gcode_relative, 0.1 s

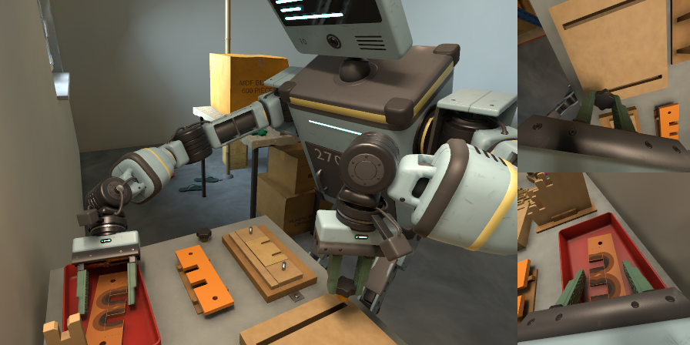R 718 -56 22, 32 73 -60, 92 -39 1, 67. L 438 231 108, 1 -1 -100, 74 -67 1, 30. Base. Camera 800 417 453, -62 -68 -38, -75 66 4

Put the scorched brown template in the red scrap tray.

T1 G91 G1 X0.2 Y0.2 Z6.2
T2 G91 G1 X0.0 Y0.0 Z0.0 A0.0 B0.0 C0.0 S20.5
